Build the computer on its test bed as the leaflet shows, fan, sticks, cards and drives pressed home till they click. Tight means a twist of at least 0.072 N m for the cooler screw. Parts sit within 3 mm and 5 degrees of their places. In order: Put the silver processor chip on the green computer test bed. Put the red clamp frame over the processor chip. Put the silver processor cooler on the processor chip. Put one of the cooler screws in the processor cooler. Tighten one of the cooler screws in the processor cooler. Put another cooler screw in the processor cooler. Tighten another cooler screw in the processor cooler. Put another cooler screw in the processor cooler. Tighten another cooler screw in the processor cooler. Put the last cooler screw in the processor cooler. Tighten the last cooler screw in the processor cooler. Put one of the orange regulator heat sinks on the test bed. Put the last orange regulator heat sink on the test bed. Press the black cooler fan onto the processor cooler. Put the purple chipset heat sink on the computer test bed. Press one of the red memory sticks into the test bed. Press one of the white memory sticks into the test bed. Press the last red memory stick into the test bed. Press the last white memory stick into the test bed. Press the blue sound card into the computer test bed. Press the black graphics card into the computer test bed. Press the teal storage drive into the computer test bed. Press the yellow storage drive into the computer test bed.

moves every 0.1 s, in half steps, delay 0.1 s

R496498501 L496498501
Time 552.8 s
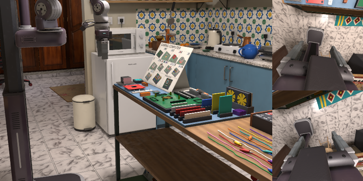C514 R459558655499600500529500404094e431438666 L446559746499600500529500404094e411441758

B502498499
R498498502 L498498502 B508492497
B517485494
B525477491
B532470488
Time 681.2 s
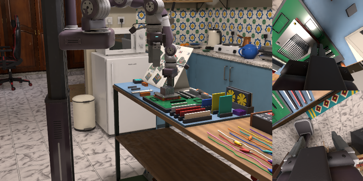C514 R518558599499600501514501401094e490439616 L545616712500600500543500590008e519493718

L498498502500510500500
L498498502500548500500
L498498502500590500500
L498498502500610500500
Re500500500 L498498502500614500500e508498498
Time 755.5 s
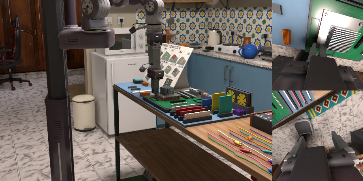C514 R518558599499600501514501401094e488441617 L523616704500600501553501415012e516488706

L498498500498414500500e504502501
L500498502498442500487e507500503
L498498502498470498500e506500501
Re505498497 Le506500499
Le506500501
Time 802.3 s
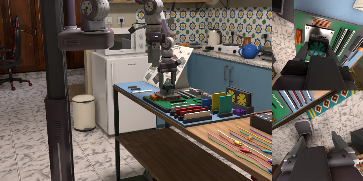C514 R517558599500600501514501401094e486443619 L539606697500600500591500541062e510486708

L498504502
L498502502
hold
hold
L498498500
L498494500
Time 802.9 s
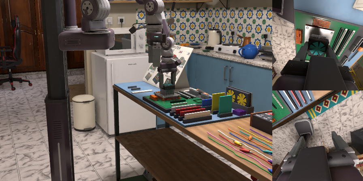C514 R518558599499600501514501401094e486442619 L539606697500600500591500541062e510485708

L498492502
hold
hold
hold
L498492502500500500514
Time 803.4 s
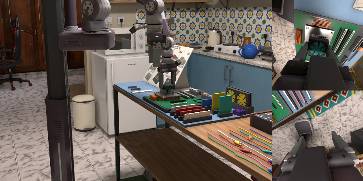C514 R518558599499600501514501401094e485442619 L539606697500600500591500541062e510485708

hold
hold
L496500501
hold
hold
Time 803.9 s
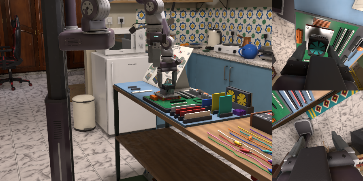C514 R518558599499600501514501401094e486442619 L539605697500600500591500541076e510484708

hold
hold
L496478503
L495458507500502498500
L489454527500508498500
L480462553500516500475
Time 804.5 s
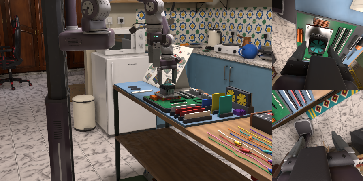C514 R518558599499600501514501401094e486442619 L539601698500600500591500541076e509480708

L472474581500524502500
L466486597500528500500
L462492604500530500500
L462494604502530500500
L462496604502530502500
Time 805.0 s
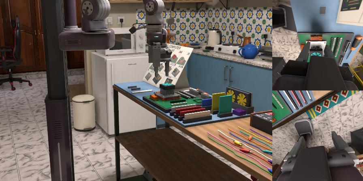C514 R518558599499600501514501401094e486442619 L532594718501600499598500520051e507471723

L462496606502532502500
L462496606502532500500
L460496606502532500500
L460496606500530502500
L462496606500530502500
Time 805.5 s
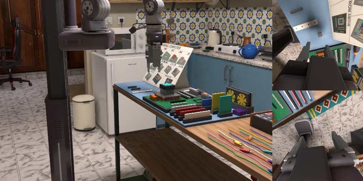C514 R518558599499600501514501401094e486442619 L522593746501600500600499491051e504468743

L462496606502532500500
L460496606502532500500
L460496606502532502500
L463496601502530502500
L468496586502526502500
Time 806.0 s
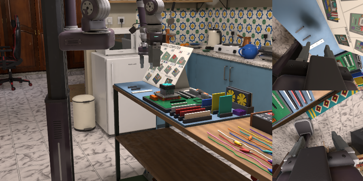C514 R518558599499600501514501401094e486442619 L513592773500600499593499462051e496467764

L475496566502520500500
L485498538
hold
L498498500502500502500
hold
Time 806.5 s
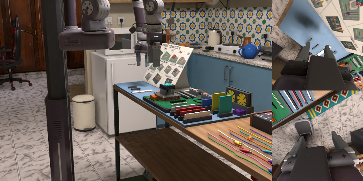C514 R518558599499600500514501401094e486442619 L508592788501600499586499449051e490468774

hold
hold
hold
hold
hold
hold
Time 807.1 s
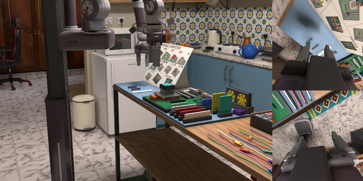C514 R518558599499600500514501401094e486442619 L508592788500600500586500449051e490468773

B501497498
L498500498 B502488492
B504475484
B507462475
B509451469
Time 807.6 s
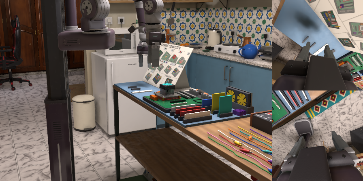C514 R517557591500600500510500401094e486443612 L513593780500600499585499447051e494468767

L502494489 B510443464
B510439461
B510439460
B509442462
B508447465
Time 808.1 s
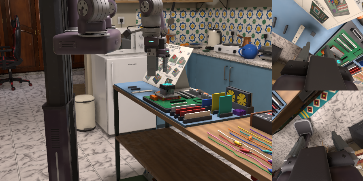C514 R513558548499600501496501400094e484442577 L535592735500600500576500435051e513468729

B507455471
B506466478
B504479486
B503491493
B506493494
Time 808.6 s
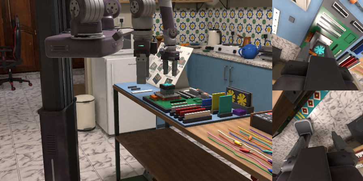C514 R506559522500600501488501401094e479442552 L545592707500600501570501429051e523468700

B513486487
B522474477
B529464469
B535457464
B538453460
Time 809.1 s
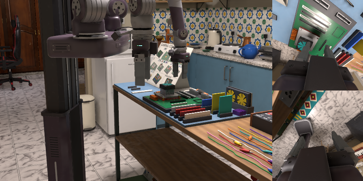C514 R506558506500600500480500402094e482443537 L559592687500600500565500424051e535468682

B540452458
B538454460
B535457463
B529464468
B523473475
